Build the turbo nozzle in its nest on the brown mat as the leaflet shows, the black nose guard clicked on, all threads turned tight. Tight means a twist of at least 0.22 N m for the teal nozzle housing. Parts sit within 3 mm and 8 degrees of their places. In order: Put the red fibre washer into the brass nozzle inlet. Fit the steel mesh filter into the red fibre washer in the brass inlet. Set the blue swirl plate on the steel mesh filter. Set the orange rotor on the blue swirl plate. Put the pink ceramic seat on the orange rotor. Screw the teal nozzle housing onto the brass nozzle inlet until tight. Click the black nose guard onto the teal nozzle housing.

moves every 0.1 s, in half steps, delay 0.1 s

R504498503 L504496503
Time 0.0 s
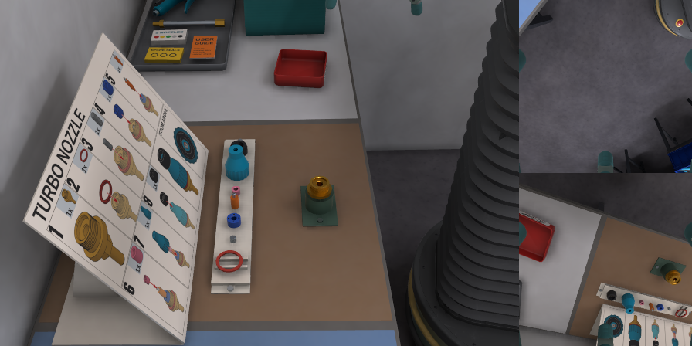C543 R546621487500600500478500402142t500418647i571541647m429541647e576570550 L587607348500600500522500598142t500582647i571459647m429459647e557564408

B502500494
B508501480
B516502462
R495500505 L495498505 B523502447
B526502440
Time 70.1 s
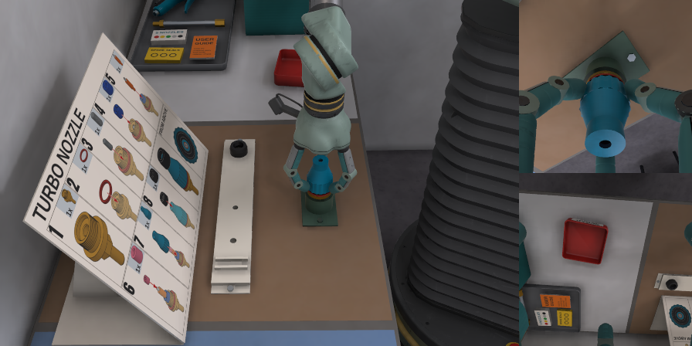C543 R536621518500600500454500411142t500418647i571541647m429541647e580569572 L520674427500600500515500599037t500527646i524486646m478487646e534587489

L502496500500586500500t500488496m515509493e499480494
L502496500500618502500
L502496500500630502500e499462485
L502496500500634500500
L502496502500634500500e498460479
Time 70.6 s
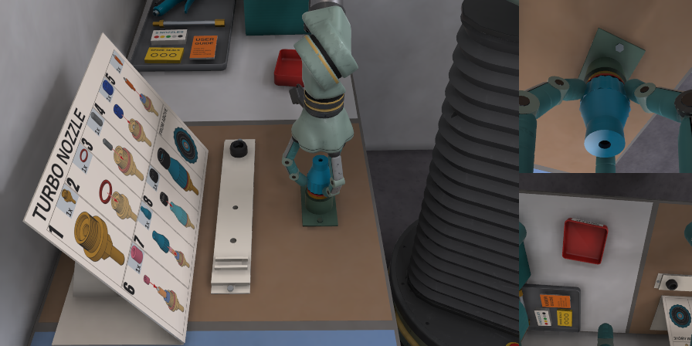C543 R536621518500600500454500411142t500418647i571541647m429541647e580570572 L520674427500600500574500568037t500527646i523486646m478487646e533581487

L504496503500636500500
L504496503500634500500
L504496501500634500500e499468477
L504496501500634500500
L504496501500636500500e498464471
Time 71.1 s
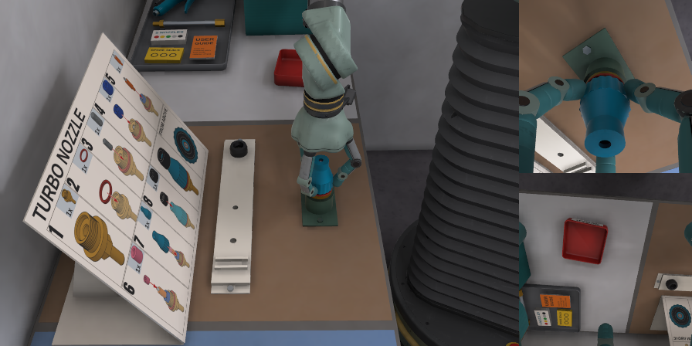C543 R536621518500600500454500411142t500418647i571541647m429541647e580570572 L519674427500600500599500485037t500527646i523486646m478487646e533575483

L504496501500636500500t500490497i488508495m514506495
L504496501500634500500t500491497i489507495m512505495e498466469
L504496501500634500500t500490496i488508494m514506494
L504498503500634500500t500492497i490507496m511505496e499468465
L504498501500634500500t500491497i488508495m513506495
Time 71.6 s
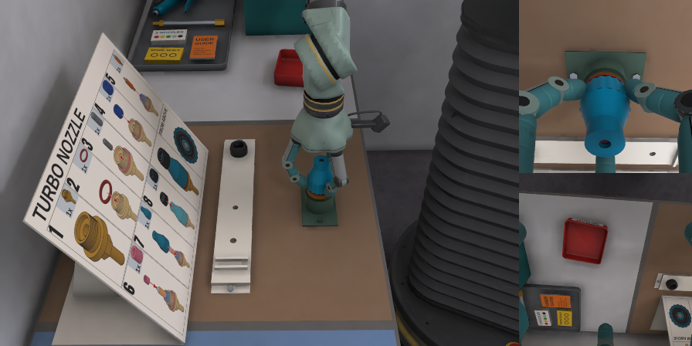C543 R536621518500600500454500411142t500418647i571541647m429541647e580569572 L519674427500600500533500406037t500527646i523486646m477487646e533565475

L504496501500634500500i489508495m512506495e500484480
L504496501500636500500t500492497i490507496m511505496
L504496501500636500500t500490497i488508495m513506495e500502500
L504496501500636500500t500489496i487509494m515507494e498502500
L504498501500634500500t500492497i490507496m511505496e498506508
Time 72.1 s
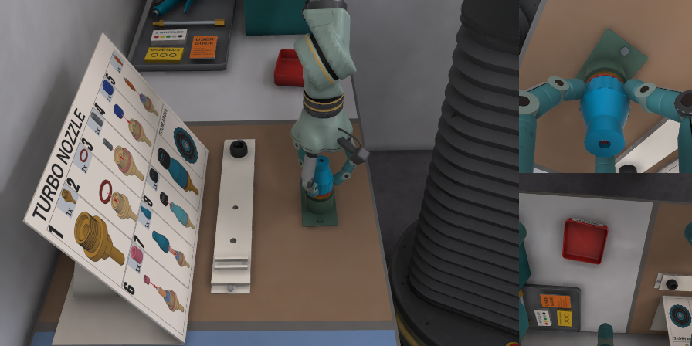C543 R536621518500600500454500411142t500418647i571541647m429541647e580570572 L519674427500600500439500421037t500527646i523486646m477487646e533562471

L504498501500634500500t500491497i489508495m512505495e498508508
L504498501500634500500t500492497i490507496m511505496e500504502
L504496501500634500500e500504502
L504496501500636500500t500490497i488508495m513506495e499502496
L504496499500636500500t500492497i490507496m511505496e499506506
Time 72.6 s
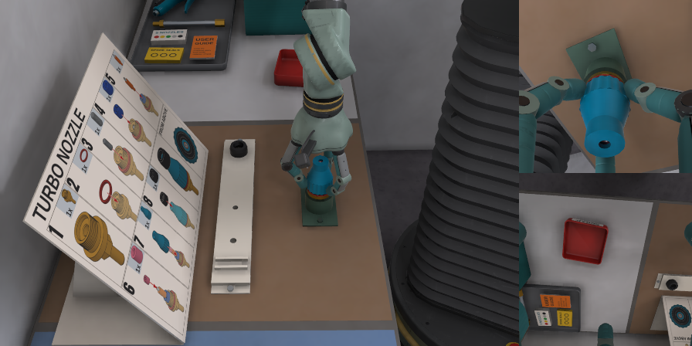C543 R536621518500600500454500411142t500418647i571541647m429541647e580570572 L519674427500600500400500498038t500527646i524486646m477487646e533562471

L504498499500634500500
L504498501500634500500
L502496500500634500500t500491496i489507495m512505495
L502496500500628500500t500489496i487508494m514506494e502468449
L502496500500590500500t500488496i485509494m515507494
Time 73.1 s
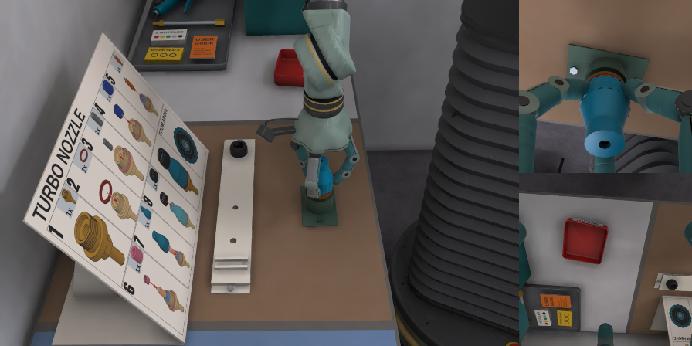C543 R536621518500600500454500411142t500418647i571541647m429541647e580570572 L520675427501600500452501588037t500527646i524486646m478487646e533558466

L502496500500548502500i485510493m516508493
hold
L502496500500504500500
Lt500492497i490507496m511505496
hold
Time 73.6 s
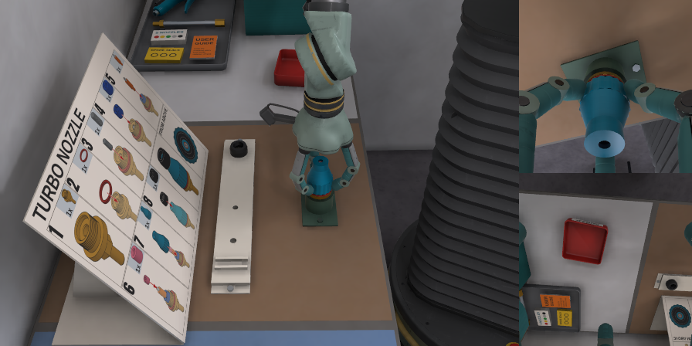C543 R536621518500600500454500411142t500418647i571541647m429541647e580570572 L520675427500600500480500598037t500527646i523486646m478487646e533556462

hold
Lt500491497i489507495m512505495
Lt500495499i494504498m506503498
Lt500500499i500500501m500501500
Lt500501500i501499500m499499500
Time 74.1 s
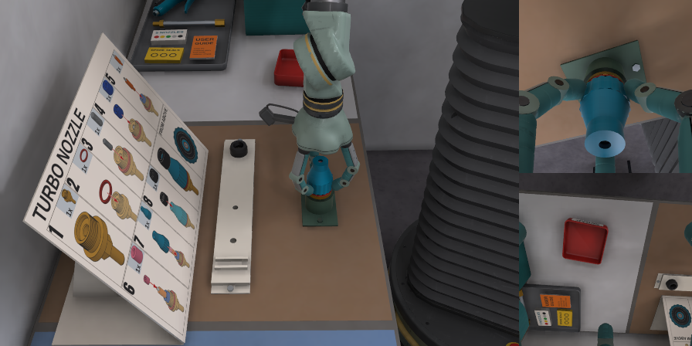C543 R536621518500600500454500411142t500418647i571541647m429541647e580570572 L520674427501600500480500598040t500528646i524485647m476486647e533556462

Lt500503500i502499500m498498500
Lt500503500i503498499m497498500
Lt500503500
Li502499500m497498500
Lm498499500
L504498501500476500500
L504498501500434502500t500501500i501500500
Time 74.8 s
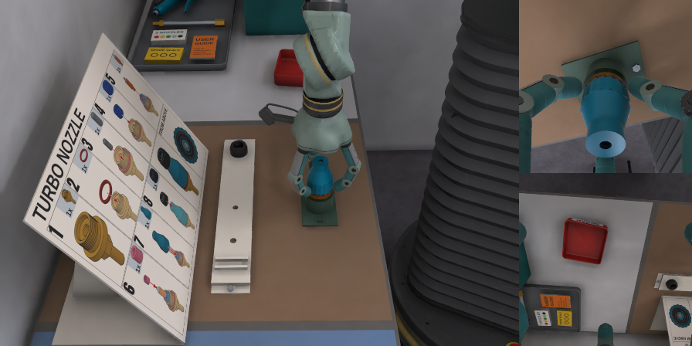C543 R536621518500600500454500411142t500418647i571541647m429541647e580570572 L519674427501600500480500598048t500532646i528483646m472484647e533556463

L504498501500396502500
L504498501500376500500
L504498501500368500500
L502496500500366500500e497538544
L502496500500366500500
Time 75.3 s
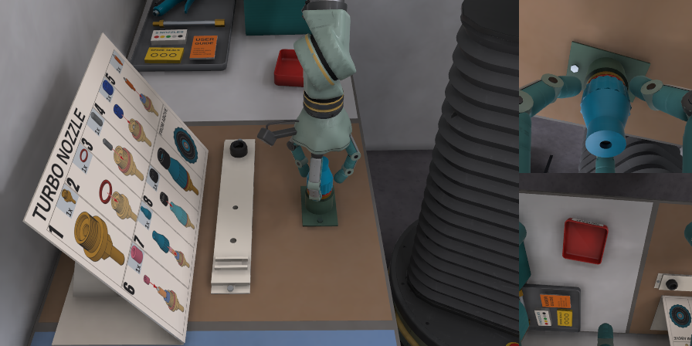C543 R536621518500600500454500411142t500418647i571541647m429541647e580570572 L520675427500600500417500555049t500533646i528483646m472484647e532563472

L502496500500366500500
L504498501500366500500e498540536
L502498500500366500500
L504498501500366500500
L504498501498366500500e502538531
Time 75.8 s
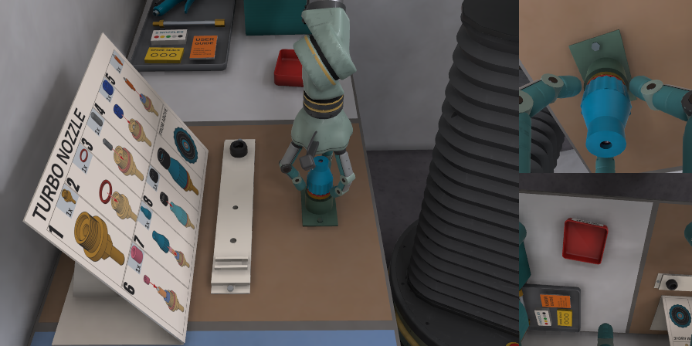C543 R536621518500600500454500411142t500418647i571541647m429541647e580570572 L519675427500600500405500470049t500533646i528483646m472484647e532569478

L504496501498366500500
L502496500500366500500
L502496500500366500500
L502498500500366500500e501538523
L502498500500366500500
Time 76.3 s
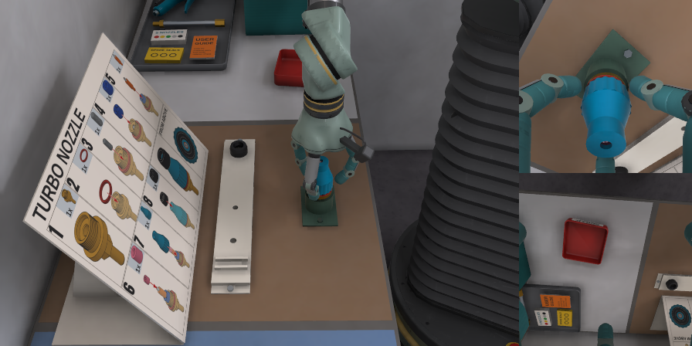C543 R536621518500600500454500411142t500418647i571541647m429541647e580570572 L520674427500600500482500402049t500533646i528483646m472484647e533579485

L502498500500366500500
L504496501500366500500e503540523
L504496501500366500500
L504496501500366500500e504536519
L504498501498366500500e505526515
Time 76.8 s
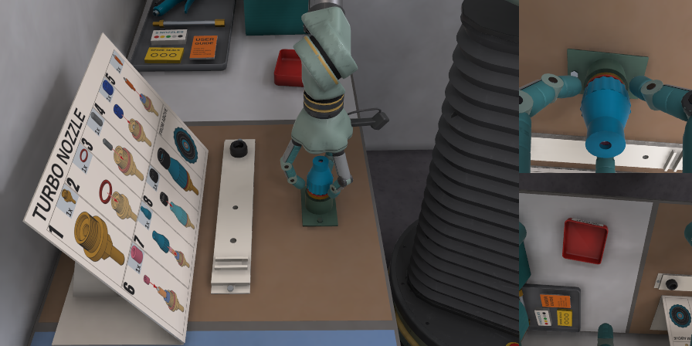C543 R536621518500600500454500411142t500418647i571541647m429541647e580569572 L520674427500600500573500431049t500533646i528483646m472484647e533586489

L502498500500366500500e502510509
L502498500500366500500e501502504
L502496498500366500500e498500498
L502498500500366500500e501506504
L502496500500366500500e500498500
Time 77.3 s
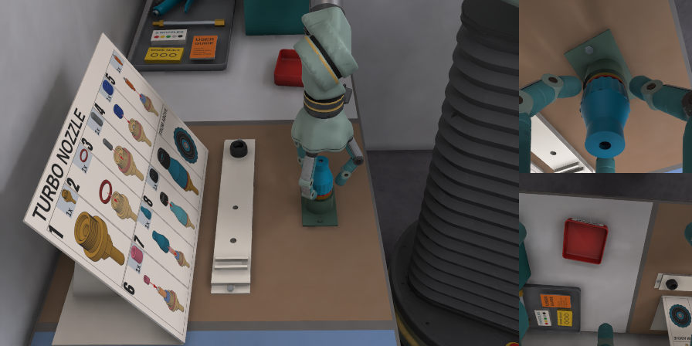C543 R536621518500600500454500411142t500418647i571541647m429541647e580569572 L520675427500600500597500523049t500533646i528483646m472484647e534587490

L504498501500366500500e501506504
L504496501500366500500e501506504
L504496501500366500500e501508504
L502496500500390500500e501506504
L502498500500432500500
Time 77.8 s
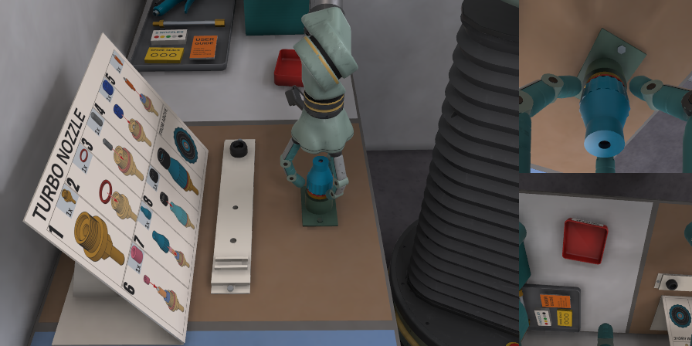C543 R536621518500600500454500411142t500418647i571541647m429541647e580569572 L520674427500600500535500594049t500533646i528483646m472484647e534588490

L502498500
hold
Lt500496500i496502500m505503500
hold
Lt500496500i496502500m505503500
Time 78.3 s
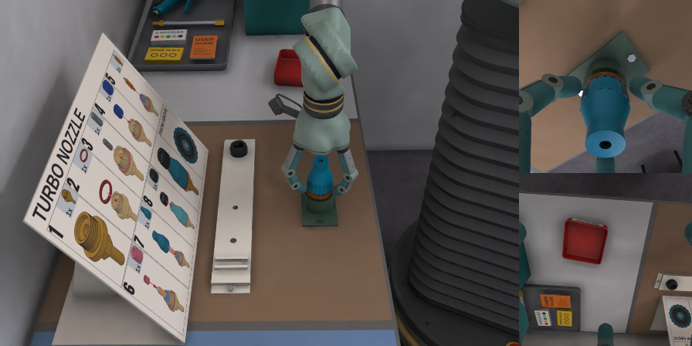C543 R536621518500600500454500411142t500418647i571541647m429541647e580570572 L520675427500600500515500599045t500531646i527484646m474485647e534588490

Lt500496500i496503500m505503499
Lt500496500i499501500m501501499
Lt500499500i497502499m504502499
Lt500494498i491505496m510506496
Lt500489496i485509494m517510493
L502496500500522500500t500488495i484510493m518510492
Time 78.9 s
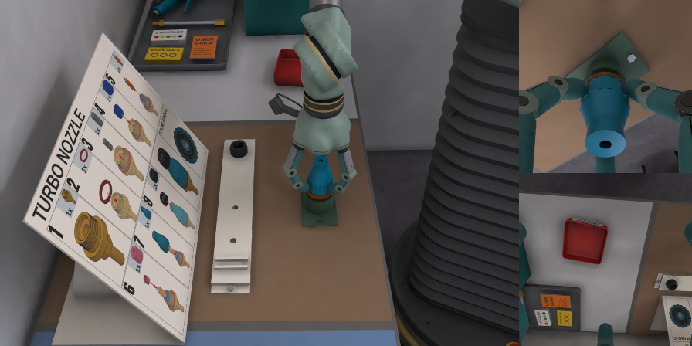C543 R536621518500600500454500411142t500418647i571541647m429541647e580570572 L520675427500600500516500599038t500527646i524486646m477487647e534588490

L502496500500564502500t500488495i484509493e500484498
L504496501500604502500m517509492
L504496501500626502500e499466487
L504496501500634500500
L502496500500634500500e497464483
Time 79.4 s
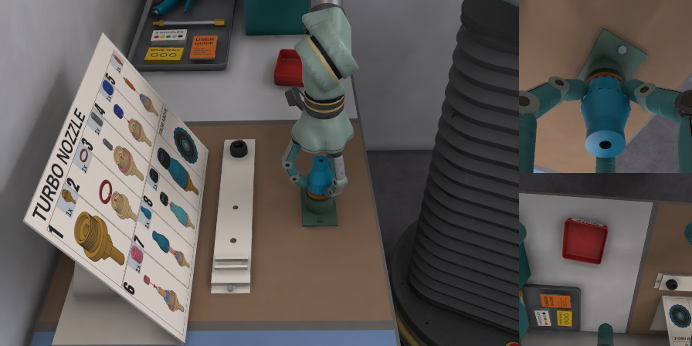C543 R536621518500600500454500411142t500418647i571541647m429541647e580570572 L520675427500600500568500574037t500527646i523486646m477487646e533583488

L504496501500634500500
L504496501500634500500e498464479
L504496501500636500500
L504496501500636500500e499464477
L504496501500634500500
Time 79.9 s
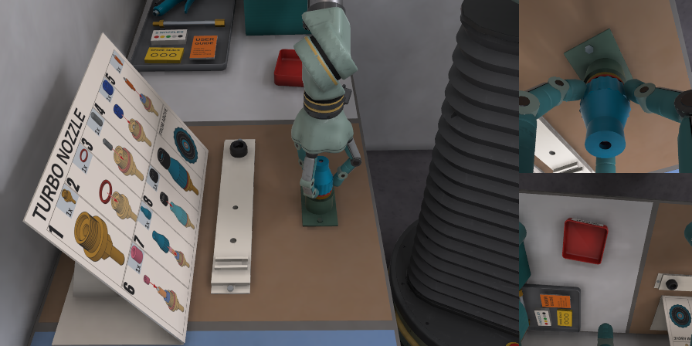C543 R536621518500600500454500411142t500418647i571541647m429541647e580570572 L519675427500600500599500484037t500526646i523486646m477487646e533575483

L504496503500634500500e499464475
L504496501500634500500
L504496501500636500500
L504496501500634500500e498470469
L504496501500634500500
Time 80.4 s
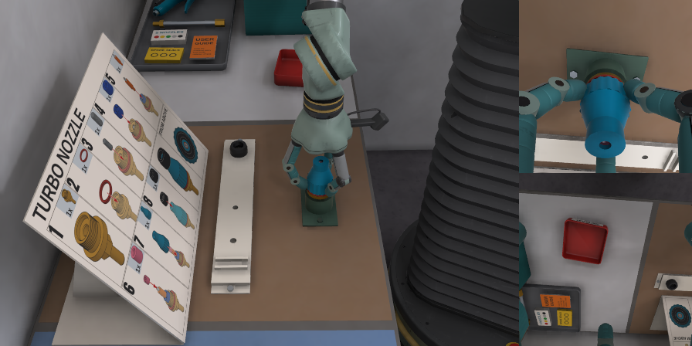C543 R536621518500600500454500411142t500418647i571541647m429541647e580570572 L519675427500600500541500409037t500527646i523486646m477487646e532568477

L504496501500634500500i486510493m518508492
L504496501500636500500e500482480
L504496501500636500500
L504496501500634500500e499500494
L504496501500634500500e499502496
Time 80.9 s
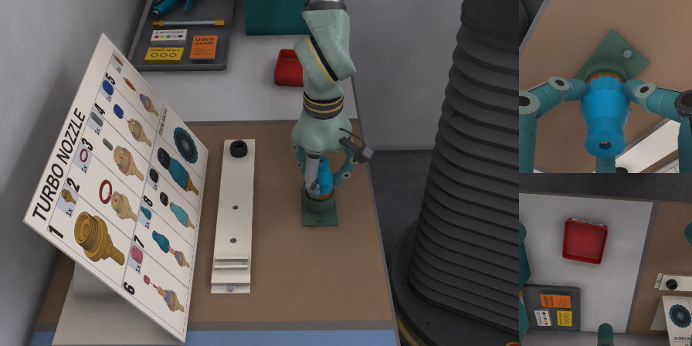C543 R536621518500600500454500411142t500418647i571541647m429541647e580570572 L519675427500600500454500411037t500527646i523486646m477487646e532563472

L504496501500634500500e499510512
L504496501500636500500
L504496501500636500500e499506504
L504496501500636500500e500504502
L504496501500634500500e499508506
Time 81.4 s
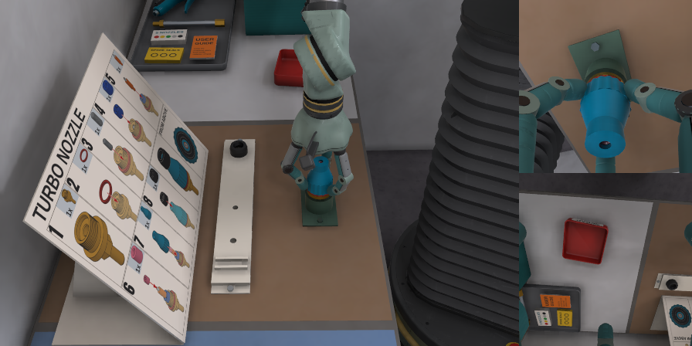C543 R536621518500600500454500411142t500418647i571541647m429541647e580570572 L519675427500600500400500499037t500527646i523486646m477487646e532563472

L504496501500634500500
L502496500500634500500t500492497i490507496m512505495
L502496500500634500500
L502496500500634500500
L502496500502612500500t500491497i488508495m514506494e503466447
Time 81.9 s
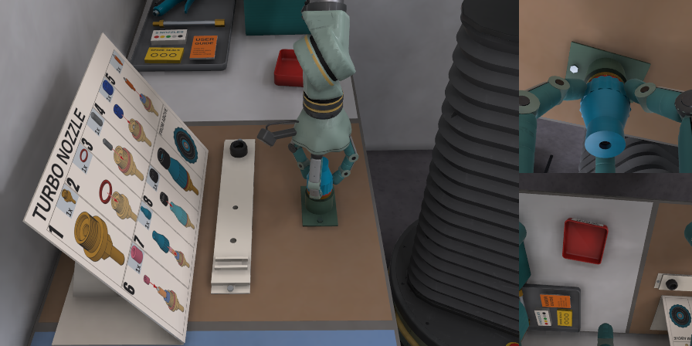C543 R536621518500600500454500411142t500418647i571541647m429541647e580570572 L520675427501600500444501583038t500527646i524486646m477487646e533559466

L502496500502570500500t500489496i486509494m516507493
Lt500488495i485510493m517508492
Lt500492497i490507496m512506495
hold
Lt500491497i488507495m514506495
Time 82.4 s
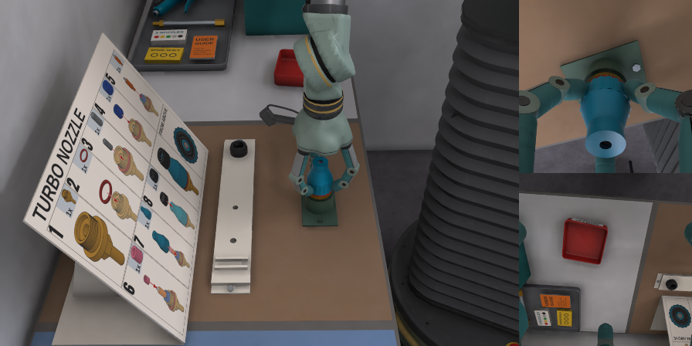C543 R536621518500600500454500411142t500418647i571541647m429541647e580570572 L520675427501600500482500598037t500527646i524486646m477487646e533555461

Lt500493498i490506496m511505496
Lt500498499i497502499m504502499
Lt500501500i501500500m499500500
Lt500502500i502499500m498499500
Lt500503500i503499500m498498500
Lt500503500i503499500m498498500
L504498501t500501500i502499500
Lt500501500m497499500
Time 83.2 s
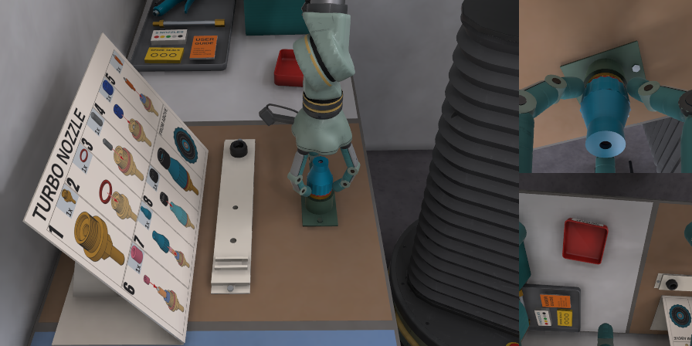C543 R536621518500600500454500411142t500418647i571541647m429541647e580570572 L519675427500600500481500598046t500531646i527484646m474484647e533555461

L504498501500492502500t500501500i501499500
L504498501500456500500
L504498501498416500500t500501500
L504498501498384500500
L504496501498372500500e497538553
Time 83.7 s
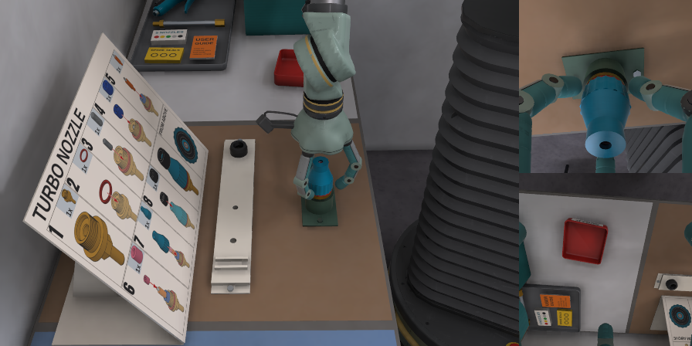C543 R536621518500600500454500411142t500418647i571541647m429541647e580570572 L519675427501600500445501584049t500532646i528484646m471484647e533559466

L504496501500368500500
L502496498500368500500
L502498500500368502500
L502498500500368502500e498540540
L504498501500366500500
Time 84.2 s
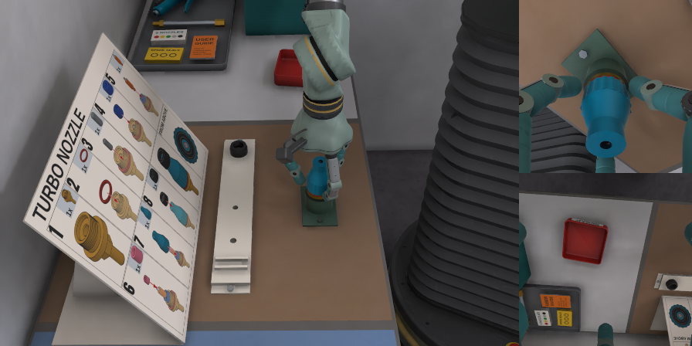C543 R536621518500600500454500411142t500418647i571541647m429541647e580570572 L519675427500600500400500502049t500532646i528484646m471484647e532566475

L504496501500366500500
L504498501500366500500e500538531
L502496500498368500500
L502496500500368500500
L502498500500368500500e501538525
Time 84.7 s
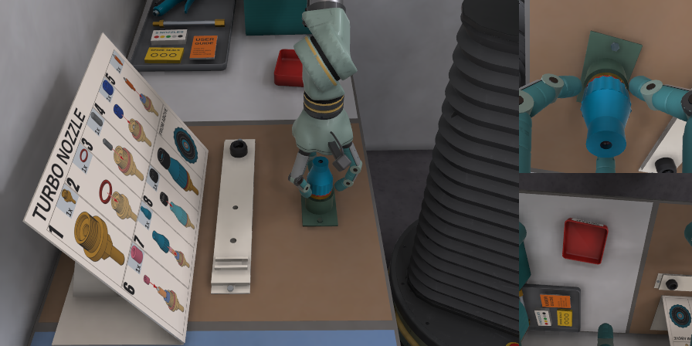C543 R536621518500600500454500411142t500418647i571541647m429541647e580570572 L520675427500600500443500418049t500532646i528483646m471484647e532574482

L502498500500368500500
L504498501500366500500
L504496501500368500500e503538525
L504496501500366500500
L502496500500368500500e503532517
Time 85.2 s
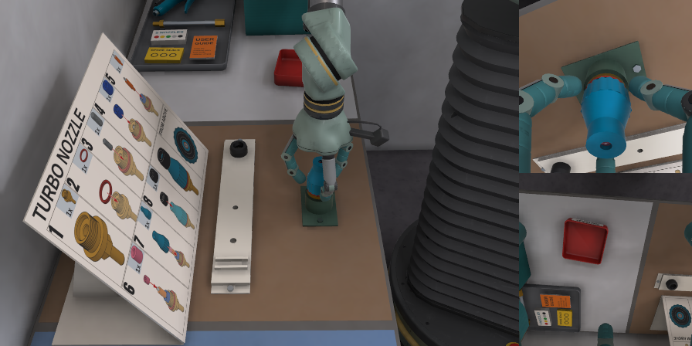C543 R536621518500600500454500411142t500418647i571541647m429541647e580570572 L520675427500600500527500404049t500532646i528483646m471484647e533580486

L502498500500368500500
L502498500500368500500
L502498500500366500500e504538519
L504496501500366500500e502516509
L502496500500374500500e501506504
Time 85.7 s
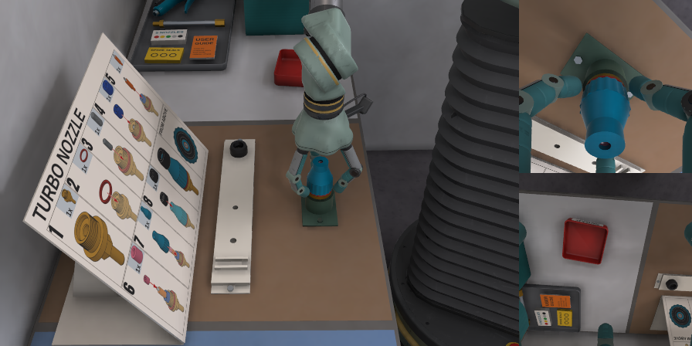C543 R536621518500600500454500411142t500418647i571541647m429541647e580570572 L519675427500600500598500478049t500532646i528483646m471484647e534588490

L504496501500410500500
hold
hold
Lt500497500i497502500m505502499
Lt500496500i496503500m505503499
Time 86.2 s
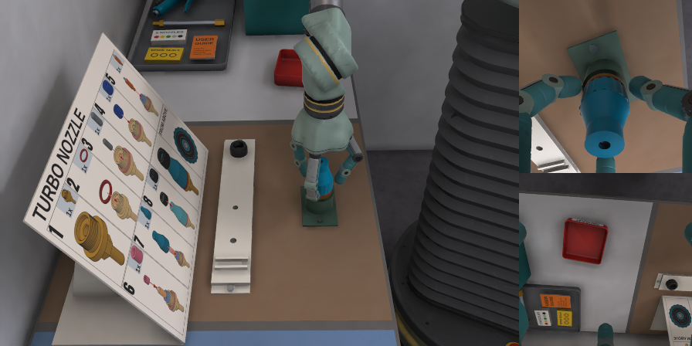C543 R536621518500600500454500411142t500418647i571541647m429541647e580570572 L520675427500600500598500518049t500532646i528484646m472484647e534588490

hold
Lt500496500i496502500m504502500
Lt500496500i496502500m499500500
Lt500496500i500499500
Lt500497499i494503498m507504498
Lt500494497i489507495m513507495
